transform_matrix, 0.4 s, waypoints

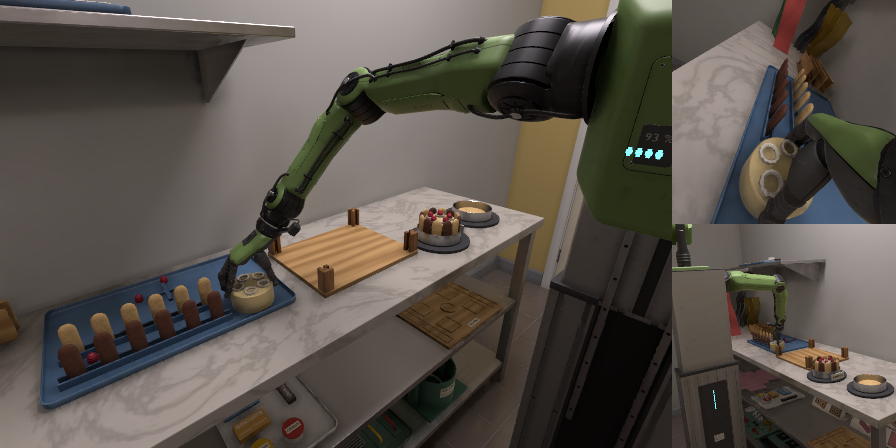R 327 -625 870, 0 0 -100, 95 -31 0, 95, tips 15 -9 124, 22 103 125, 4 100 126, -12 95 122. Base. Camera 594 52 1323, -57 -72 -39, -78 63 -3
matrix: 0.314 0.949 -0.003 0.327 0.949 -0.314 -0.001 -0.625 -0.002 -0.002 -1.000 0.870; gripper: 0.095; thumb: 0.015 -0.009 0.124; index: 0.022 0.103 0.125; middle: 0.004 0.100 0.126; ring: -0.012 0.095 0.122
base: 0.000 0.000 0.000

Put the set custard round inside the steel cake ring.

matrix: 0.314 0.949 -0.003 0.327 0.949 -0.314 -0.002 -0.625 -0.002 -0.002 -1.000 0.975; gripper: 0.080; thumb: 0.016 0.023 0.127; index: 0.020 0.084 0.129; middle: 0.005 0.087 0.125; ring: -0.012 0.094 0.122
